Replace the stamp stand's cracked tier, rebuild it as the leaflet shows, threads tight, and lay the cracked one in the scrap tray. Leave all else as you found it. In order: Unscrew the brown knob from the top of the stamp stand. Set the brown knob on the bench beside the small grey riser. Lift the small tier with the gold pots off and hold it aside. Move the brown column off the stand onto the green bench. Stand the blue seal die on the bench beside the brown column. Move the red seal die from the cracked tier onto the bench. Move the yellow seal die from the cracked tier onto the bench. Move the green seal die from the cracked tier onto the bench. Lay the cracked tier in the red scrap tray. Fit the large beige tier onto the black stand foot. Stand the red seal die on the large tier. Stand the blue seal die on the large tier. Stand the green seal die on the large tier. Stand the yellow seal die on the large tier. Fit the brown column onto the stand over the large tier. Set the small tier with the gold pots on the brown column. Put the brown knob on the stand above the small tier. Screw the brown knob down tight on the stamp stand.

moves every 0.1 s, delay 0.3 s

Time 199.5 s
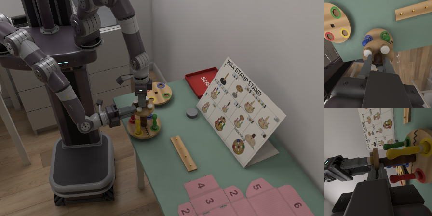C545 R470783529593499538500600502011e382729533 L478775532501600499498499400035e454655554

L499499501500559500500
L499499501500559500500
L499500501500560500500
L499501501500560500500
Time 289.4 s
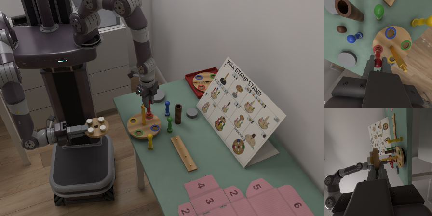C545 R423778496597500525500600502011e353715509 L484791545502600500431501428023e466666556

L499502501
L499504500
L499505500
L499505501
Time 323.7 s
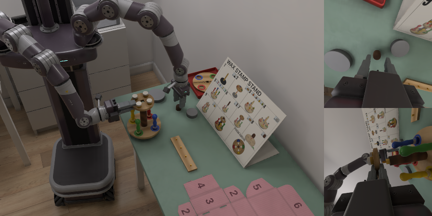C545 R470775529593499538500600502011e383719532 L521809565500600500551500414042e487691573

R498504500500501500500 L499507502
R498506500 L499503501
R499507501
R499507501
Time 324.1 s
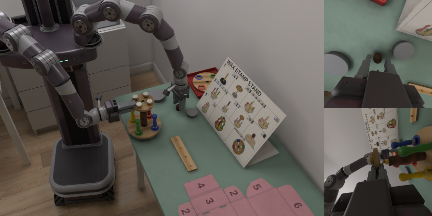C545 R470776529593499537500600502011e383720532 L521814565500600500551500414042e487695573

R499508501
R499507501
R498506501
R499506500
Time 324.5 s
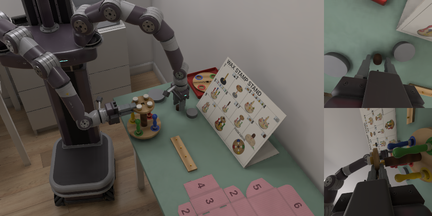C545 R470780529593500536500600502011e383723533 L521815565500600500551500414042e488696573

R500502500 L499499500500500500460
R499500500 L499499500500500500460
L499499501500500500460
hold
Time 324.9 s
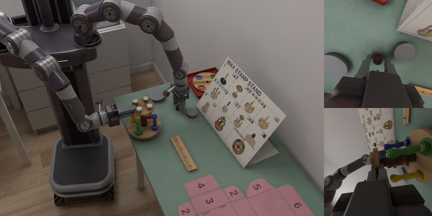C545 R470783529593500536500600502011e382727533 L521815565500600500551500414042e488696573

L499498500
L497493497500497500500
L494487494500493500500
L489477488500487500500
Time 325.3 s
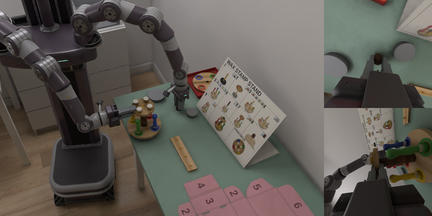C545 R470783529593499536500600502011e382728533 L521815565500600500551500414024e488696573

L485466482500482500500
L482457477500477500500
L480452475500473500500
L479451474500472501500
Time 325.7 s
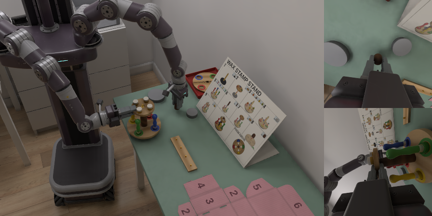C545 R470783529593499536500600502011e382728533 L518807561500600500563500422024e486691571

L478451474500472501500
L476455475500471501500
L473461477500470501500
L469469479500469501500
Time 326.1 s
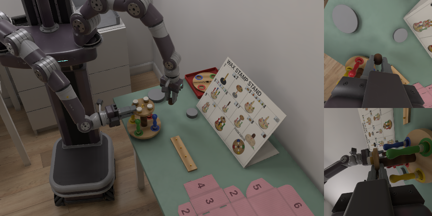C545 R470783529593499537500600502011e382728533 L510787550501600500588499452024e476673565

L466476482500468501500
L463480484500467500500
L462484485500467500500
L466490487500470501500
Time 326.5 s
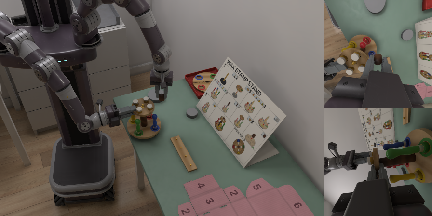C545 R470783529593499537500600502011e382728533 L498772540501600500600499496024e464659561

L472497489500475501500
L480504493500483501500
L487510496500490500500
L494511499
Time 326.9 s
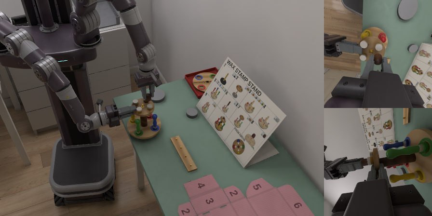C545 R470783529593499536500600502011e382728533 L483767533500600500591500541024e454652559

L498509500500499500500
L499505500
hold
hold
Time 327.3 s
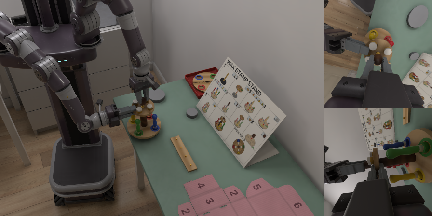C545 R470783529593499537500600502011e382728533 L479771531500600500585500552024e452653556

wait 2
L499500502
hold
L498501502
L497502501500500499500
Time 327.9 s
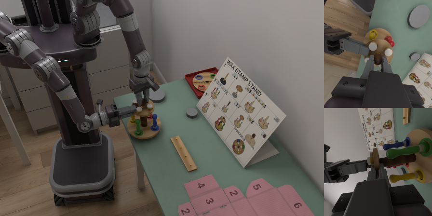C545 R470783529593499536500600502011e382728533 L479772531500600500585500552024e453654555

L498503501
L499503501
L499504501
L499503501
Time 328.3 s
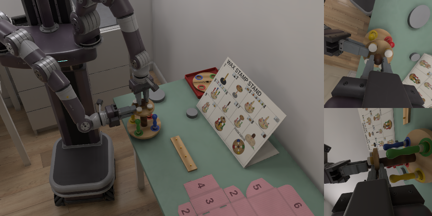C545 R470783529593499537500600502011e382728533 L478773532501600500585499552024e453655555

L499501501499504499500
L499501501499525499500
L499501501500547500500
L499501501501557500500
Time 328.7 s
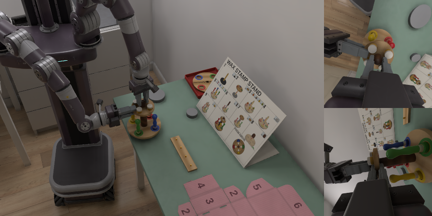C545 R470783529593499536500600502011e382728533 L478775532501600500585499552024e454656554

L499501501501560500500
L499501501500560500500
L499501501500560500500
L499501501501560500500
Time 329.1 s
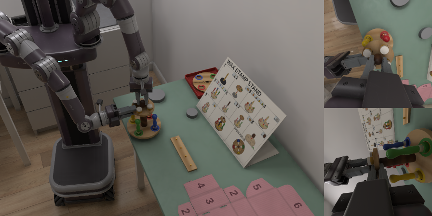C545 R470783529593499536500600502011e382728534 L478775532501600500599499486024e454656554

L498501501501560500500
L498501501501560500500
L498501501501560501500
L498501501501560501500
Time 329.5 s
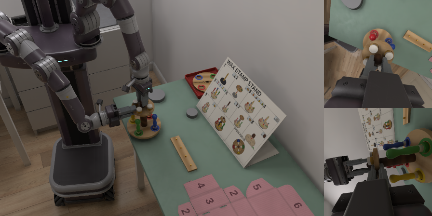C545 R470783529593499536500600502011e382728533 L479775532502600499551499414024e454656554

L498501501501560500500
L498501502501560500500
L498501502501560500500
L498501502501560500500
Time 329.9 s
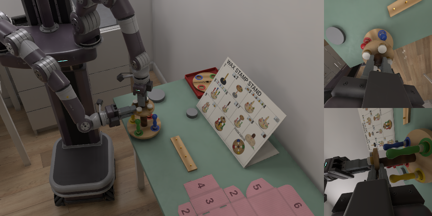C545 R470783529593499536500600502011e382728533 L479775532501600499476499403024e454656554

L498501502501560500500
L499501502501560500500
L499501502501560500500
L499501502501560500500
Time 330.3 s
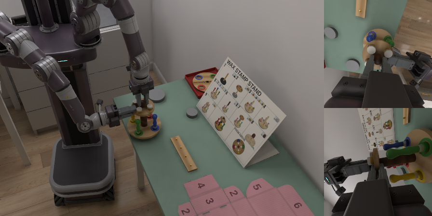C545 R470783529593499537500600502011e382728533 L478775532501600499409501458024e454656554

L499501502501561500500
L499501502500560500500
L499501502500560500500
L499501502501560500500
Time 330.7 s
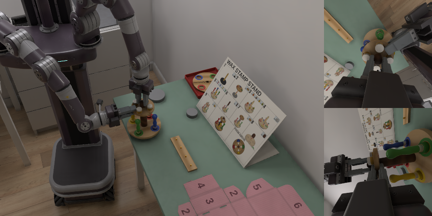C545 R470783529593499536500600502011e382728534 L478775532501600499416501554024e454656554

L499501502501560499500
L499501501500560500500
L500501501501556500500
L500501501501535500500
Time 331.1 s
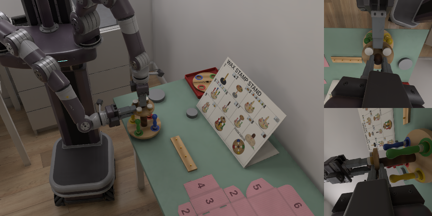C545 R470783529593499536500600502011e382728534 L478775532501600499489501599024e454656554

L499501501500513500500
hold
hold
L499501501500501500510
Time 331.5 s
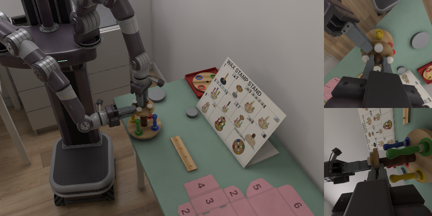C545 R470783529593499536500600502011e382728534 L478775532501600500550500587024e454656554

hold
hold
hold
L499499501500496499500
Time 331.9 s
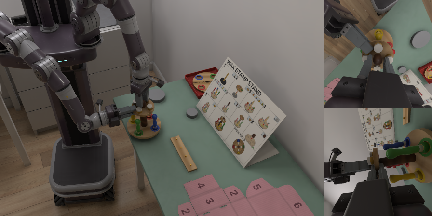C545 R470783529593499536500600502011e382728533 L478776532501600500552500585034e454656554

L499497501500475499500
L499496500500453500500
L499497500499443500500
L499499501499441500500
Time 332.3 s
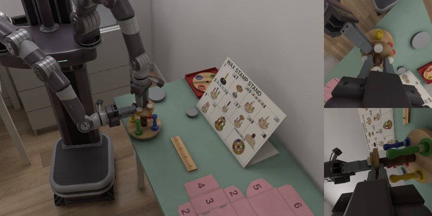C545 R470783529593499537500600502011e382728533 L478776532501600500546500589034e454656554

L499499501500441500500
L499499501500440500500
L499499501500441500500
L499499501500441500500
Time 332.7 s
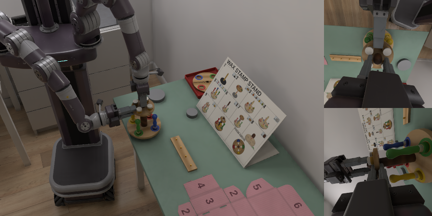C545 R470783529593499537500600502011e382728533 L478775532501600499463501593034e454656554

L499499501500441500500
L499499501500440499500
L499499500500440499500
L498499500500441500500
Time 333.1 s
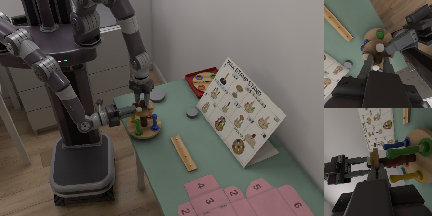C545 R470783529593499537500600502011e382728533 L478775532501600499405501530034e454656554

L499499501499441500500
L499499501499440500500
L499499501499441500500
L499499501500441500500
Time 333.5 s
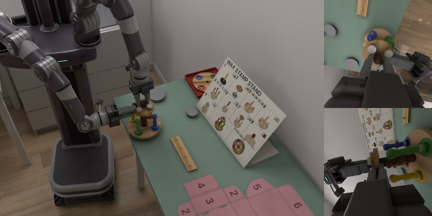C545 R470783529593499536500600502011e382728533 L478775532501600500411501454034e454656554

L499500501500441500500
L499500500500441500500
L498499501499441500500
L498499501499445499466
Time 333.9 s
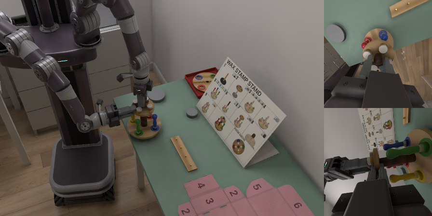C545 R470783529593499536500600502011e382728533 L479775532501600500491500400034e454656554

L499499501500466499500
L499499500500487500500
hold
L499499501500504500500
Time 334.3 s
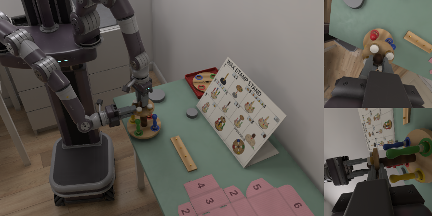C545 R470783529593499537500600502011e382728533 L478775532501600499567499426025e454656554

L499499501500526500500
L499499501500548500500
L499499501501557500500
L499499501501559500500
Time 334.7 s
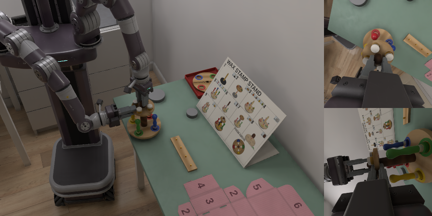C545 R470783529593499537500600502011e382728533 L478775532501600499566499425024e454656554

L499499501500559500500
L498499501500559500500
L499499501501559500500
L499499501501560500500
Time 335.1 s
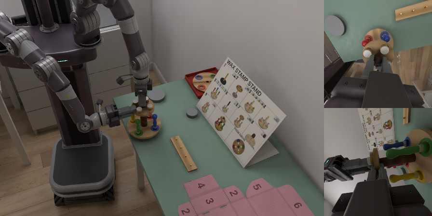C545 R470783529593499537500600502011e382728533 L478775532501600499486500401024e454656554

L499499502501559500500
L499499502500559500500
L499499502500560500500
L499499502501560500500
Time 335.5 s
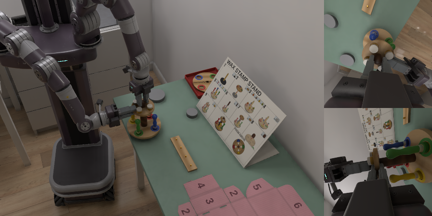C545 R470783529593499537500600502011e382728533 L478775532501600499414500449024e454656554

L499499502501559499500
L499499502500559499500
L499499502500560500500
L499499501501559500500
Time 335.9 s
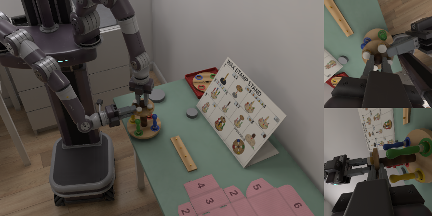C545 R470783529593499537500600502011e382728533 L478775532501600499403501524024e454656554

L499499501501559499500
L499499501500559500500
L499499501500559500500
L499499501500555500500
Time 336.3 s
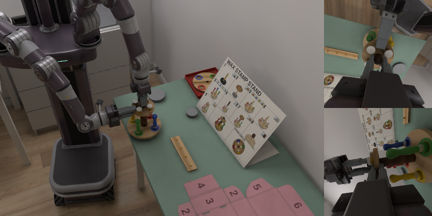C545 R470783529593499537500600502011e382728533 L478775532501600500468501595024e454656554

L499499501500535500500
hold
hold
hold
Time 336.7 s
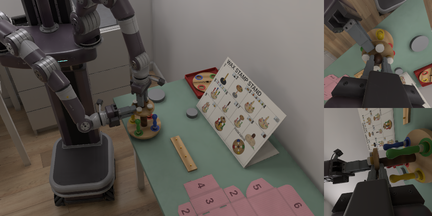C545 R470783529593499537500600502011e382728533 L478775532501600499548500588024e454656554

L499499501500500500510
hold
hold
hold
L499499501500487499500
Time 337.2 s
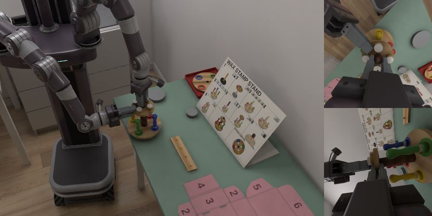C545 R470783529593499537500600502011e382728533 L478775532501600499552500586029e454656554

L499498501500463499500
L499498501500447500500
L499498501500441500500
L499499501500441500500
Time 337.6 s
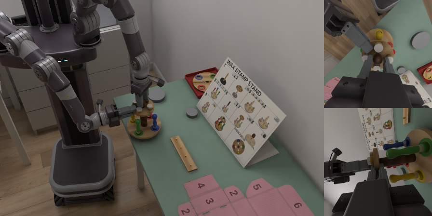C545 R470783529593499537500600502011e382728533 L478775532501600499545500589034e454656554

L499499500500441500500
L499499500500440500500
L498499501500440499500
L498499501500441499500
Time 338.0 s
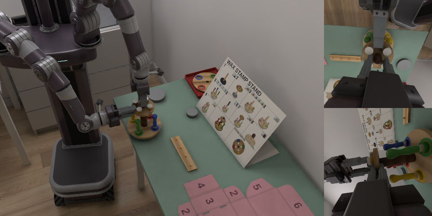C545 R470783529593499536500600502011e382728533 L478775532501600500464501593034e454656554

L499499501499441500500
L499499501499441500500
L499499501500441500500
L499499500500441500500
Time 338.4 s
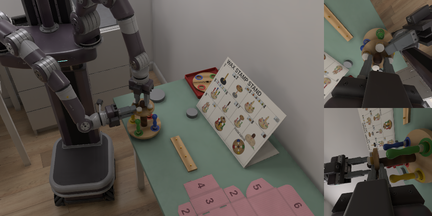C545 R470783529593499537500600502011e382728533 L478775532501600500404501530034e454656554

L499499500500440500500
L499499501500441499500
L499499501499441499500
L499499501499441500500
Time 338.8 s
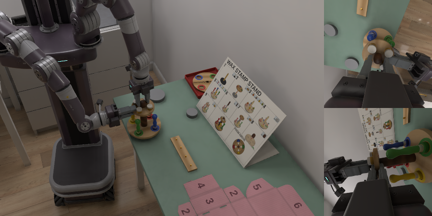C545 R470783529593499536500600502011e382728533 L478775532501600500411501454034e454656554

L499500501499440500500
L499500500500440500500
L499499500500441500500
L499499501500455500466
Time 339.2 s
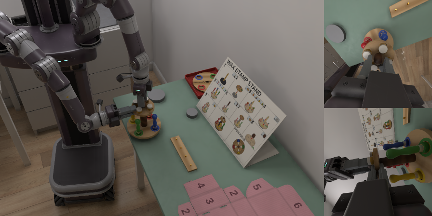C545 R470783529593499536500600502011e382728533 L478775532501600500491500400034e454656554

L499499501500478499500
hold
L498499501499499500500
L498499501499513500500
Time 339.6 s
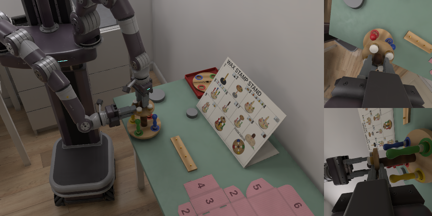C545 R470783529593499537500600502011e382728533 L478775532501600500562499422034e454656554

L499499501500538500500
L499499501501554500500
L498499501501558500500
L498499501501559500500
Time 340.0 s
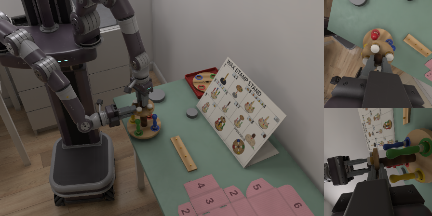C545 R470783529593499537500600502011e382728533 L478775532501600499565499424024e454656554

L498499501501560501500
L498499501501560501500
L498499502500559500500
L499500502500559500500
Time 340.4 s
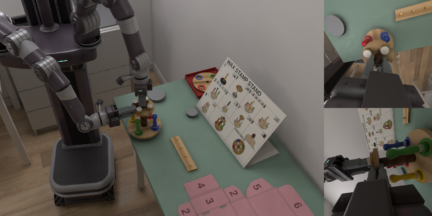C545 R470783529593499537500600502011e382728533 L479775532502600499487500401024e454656554

L499500502501560500500
L499500502501559500500
L499500502501559500500
L499500502501559500500
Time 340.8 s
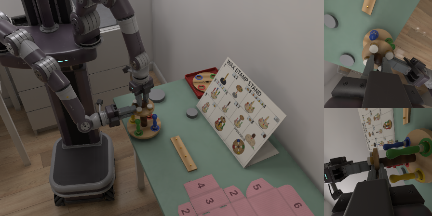C545 R470783529593499537500600502011e382728533 L478775532501600499414500449024e454656554

L499500502501560500500
L499500501500559500500
L499500501500559500500
L499500501500560500500
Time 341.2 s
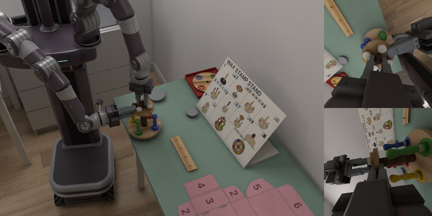C545 R470783529593499537500600502011e382728533 L478775532501600499406501535024e454656554

L499500501500559499500
L499500501500559499500
L499500501500560500500
L499500501500546500500
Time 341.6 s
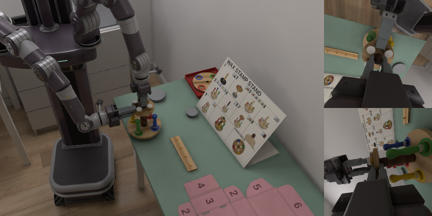C545 R470783529593499536500600502011e382728533 L478775532501600499468501595024e454656554

L499500501500522500500
hold
hold
L499500501500500500510
